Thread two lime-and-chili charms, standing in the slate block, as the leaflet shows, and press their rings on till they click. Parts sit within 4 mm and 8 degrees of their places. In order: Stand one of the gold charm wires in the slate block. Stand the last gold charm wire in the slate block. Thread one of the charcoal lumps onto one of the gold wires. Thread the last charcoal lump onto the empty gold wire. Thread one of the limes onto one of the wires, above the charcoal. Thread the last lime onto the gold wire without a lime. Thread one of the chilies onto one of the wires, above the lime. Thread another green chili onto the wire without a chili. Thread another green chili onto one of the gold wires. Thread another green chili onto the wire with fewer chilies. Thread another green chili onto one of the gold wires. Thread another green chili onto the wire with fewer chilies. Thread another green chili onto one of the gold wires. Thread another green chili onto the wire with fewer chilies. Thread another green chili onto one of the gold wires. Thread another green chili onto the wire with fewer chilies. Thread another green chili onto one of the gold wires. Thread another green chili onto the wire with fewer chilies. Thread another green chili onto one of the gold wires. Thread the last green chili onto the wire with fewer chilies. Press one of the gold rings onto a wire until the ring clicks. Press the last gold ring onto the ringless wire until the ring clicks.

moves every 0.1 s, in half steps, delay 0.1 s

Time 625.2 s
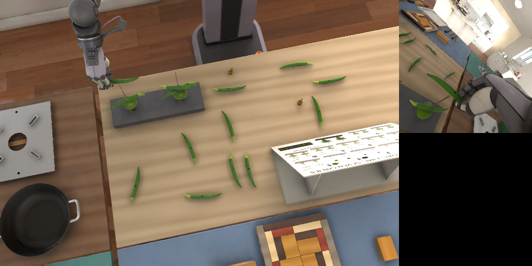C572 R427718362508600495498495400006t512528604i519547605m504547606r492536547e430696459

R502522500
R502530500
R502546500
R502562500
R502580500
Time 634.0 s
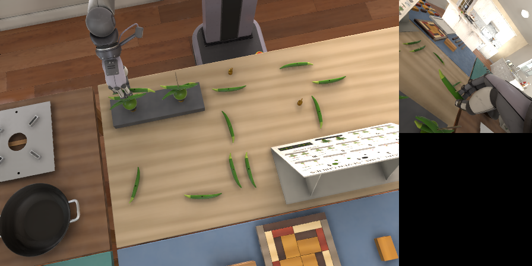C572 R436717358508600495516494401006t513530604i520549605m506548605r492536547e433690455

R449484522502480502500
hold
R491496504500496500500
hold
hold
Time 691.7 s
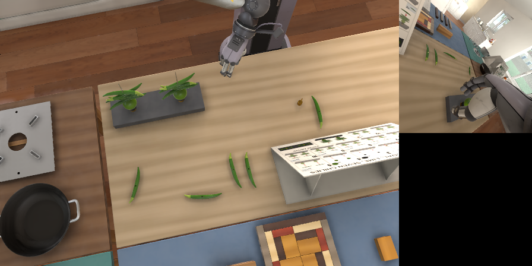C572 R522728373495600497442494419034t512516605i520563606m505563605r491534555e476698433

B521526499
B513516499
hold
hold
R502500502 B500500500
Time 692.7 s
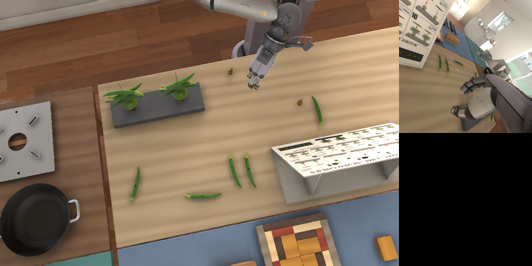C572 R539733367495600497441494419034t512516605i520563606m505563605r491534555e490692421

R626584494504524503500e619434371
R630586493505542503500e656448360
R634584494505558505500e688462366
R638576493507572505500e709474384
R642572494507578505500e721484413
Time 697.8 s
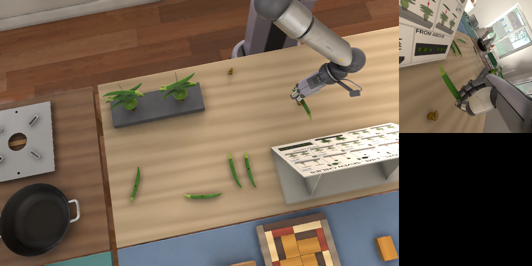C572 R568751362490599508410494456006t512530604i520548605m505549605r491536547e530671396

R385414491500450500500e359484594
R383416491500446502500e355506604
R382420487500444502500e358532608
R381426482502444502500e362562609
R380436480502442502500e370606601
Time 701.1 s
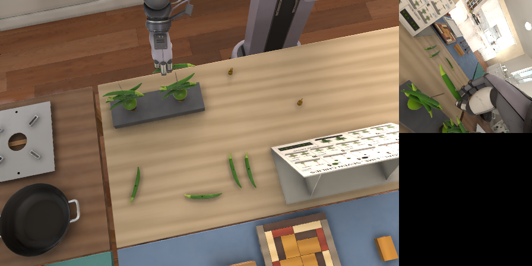C572 R468714370488599493511494401006t512530604i520548605m505549605r491536547e482723447

hold
Rt503513496i499491497
hold
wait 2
R500506500500506502500
R500514502500510502500
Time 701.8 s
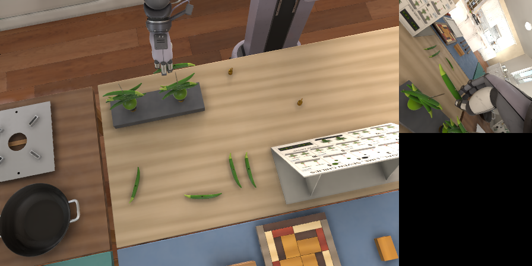C572 R468714370488599493511494401005t513530604i521548605m505548604r491536547e482723447

R500520502500514502500
R500522502500512502500
R502520500
R502518500
R502516500
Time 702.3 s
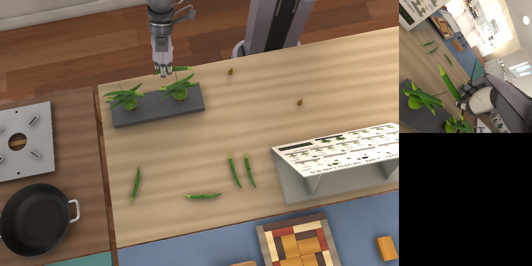C572 R468718370487599494504494400005t513530604i521548605m505548604r491536547e482726449

R502516500
R502520500
R502528500
R502542500
R502556498
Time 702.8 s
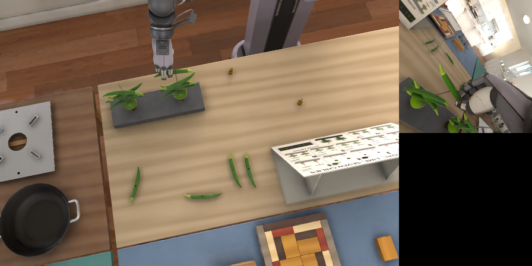C572 R468723370486599494504494400005t513530604i521548605m505548604r491536547e483728451

R502566500
R502568500t502514495m500496498
R504556501
R504542501
R504524499
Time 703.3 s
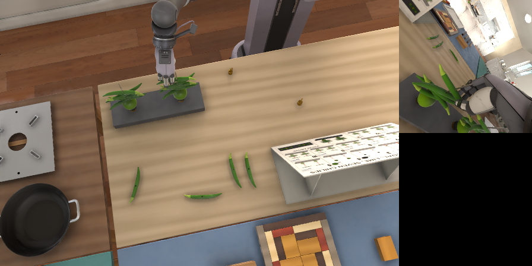C572 R468736370486599494504494400005t513530604i521548605m505548604r491536547e485734456

R502512500
hold
hold
hold
R502496498t502510497i498493497m500497499
Rt501504499i499498499m500499500
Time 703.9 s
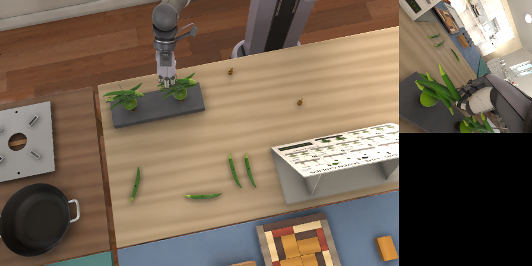C572 R468737370486599494504494400005t513530604i521548605m505548605r491536547e485734457

Rt500499500i500501500m500501500
R502496500t500498500i500502500m500502500
Rt500497500i500503500m500503500
Rt500496500i500504500m500504500
Rt500496500i500505500m500504500r500499504
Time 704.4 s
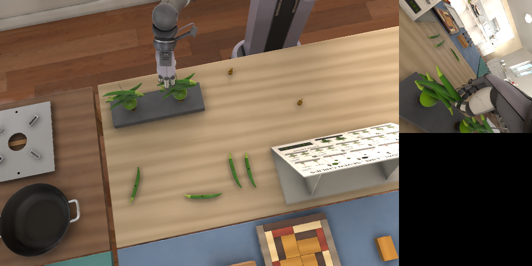C572 R468736370486599494504494400014t512525604i520553606m505553605r491536547e485734457

hold
Rm500502500r500499505
Rr500499504
R502496498t500496500i499503500m500504500r500499504
R501478496t500492500i499508500m500508500
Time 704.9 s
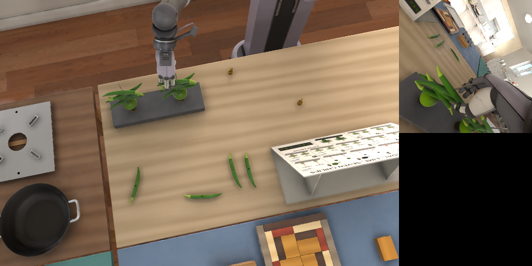C572 R468736370486599494504494400023t512522604i520557606m505557605r491534555e485734457

R500460492i500507500
R498450471500504500500
R501454445500512500500
R513468413500526498500
R527484387501540496500
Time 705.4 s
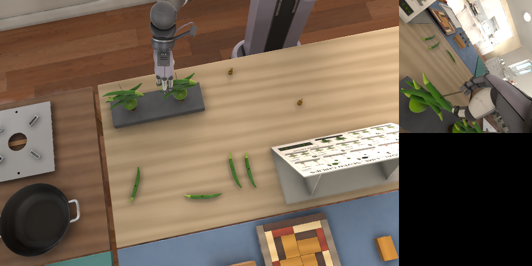C572 R468728361487599495496495400034t512516604i520563606m505563605r491534555e482726450

R543504374499554494500
R558522371498566491500
R573540380494574491500
R583554392492580490500
R590566406492582490500
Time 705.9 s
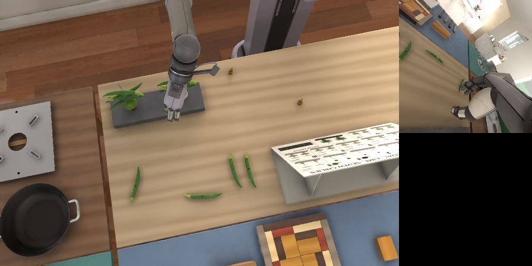C572 R480734338492600499452495413034t512516604i520563606m505563605r491534555e482707434

R594572415489584492500
R599576424489584492500
R602578429489584494500
R603578431489582494500
R605580433489576496500
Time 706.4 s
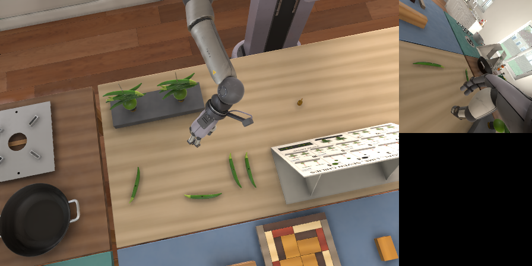C572 R497748324496600497415495448034t512516604i520563606m505563605r491534555e497693410

R604584437488568498500
R598586446490558498500
R579582461492540498500
R556572474494524499500e569548452
R531548488496512499500e538536475
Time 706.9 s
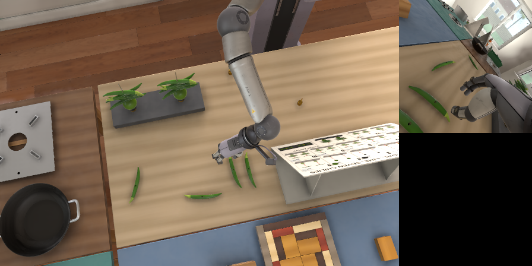C572 R515764313495600493402494482034t512516604i520563606m505563605r491534555e519699391

hold
R506508499
hold
hold
hold
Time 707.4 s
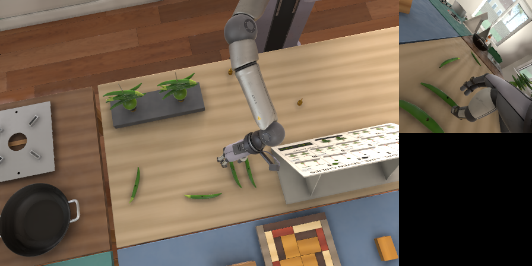C572 R516768313496600493401494484034t512516604i520563606m505563605r491534555e521701389

hold
hold
hold
R499496504
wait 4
R501508504t500505500i500494500m500496500
R499518506
R499532506t500505500i500494500m500496500
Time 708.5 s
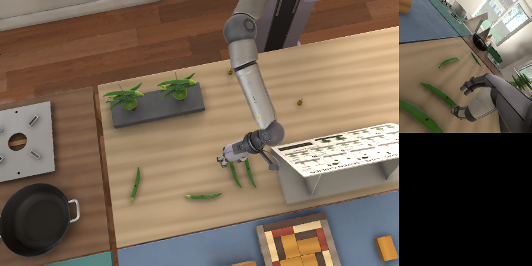C572 R516769313496600493401494484027t512519604i520559606m505560605r491534555e521701389

R499540506t500504500i500494500m501496500
R501538504t500504500i500494500m501496500
R502528502t500504500i500494500m500496500
R502516502t500504500i500494500m500496500
Rt500504500i500494499m500496500
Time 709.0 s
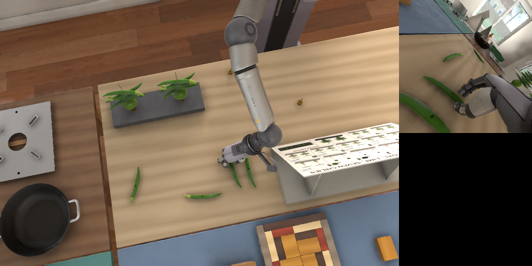C572 R516775313496600493401494484016t513524604i520551606m505555605r491534555e522704389

Rt500504500i500493499m500496500
Rt500503500i500496500m500496500
R500500502t500500499i499500500m500496500
Rm500495500
Rt500507498i499495498m500499499
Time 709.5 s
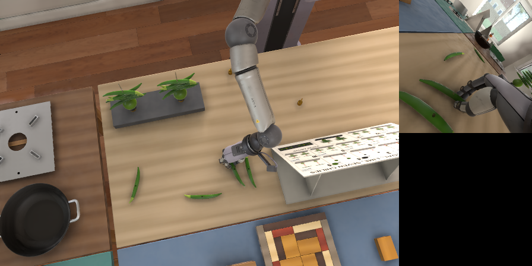C572 R516776314496600493401494484010t513526605i520547606m506549605r491534555e522705389

Rt501513497i499492498m500498498r500500498
Rt501518495i498491497m499497497
Rt501516495m499495497r500500497
R500496502
R495482507t502514496m500494498r500500498
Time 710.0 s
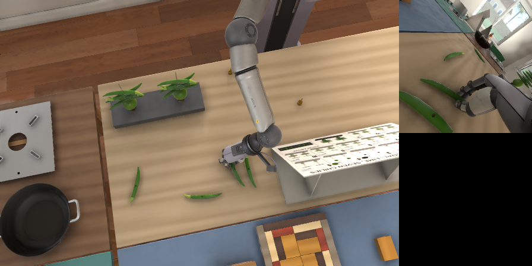C572 R516776314496600493401494484007t512528604i520546606m505549604r491534552e522705389

R487462514498498500500r500500498
R468438528498488500500e435462538
R450422545500476500500t503514495r500500498
R433414562500460500500
R424412573500448500500r500501498
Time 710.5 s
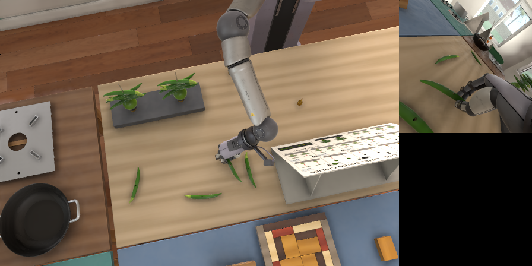C572 R508765319496600492404494474007t512528604i520546606m505549605r491534550e509697397

R425414579500438500500
R430414584500432500500
R440412586500426500500r500501499
R446408585500422500500
R453406584500420500500
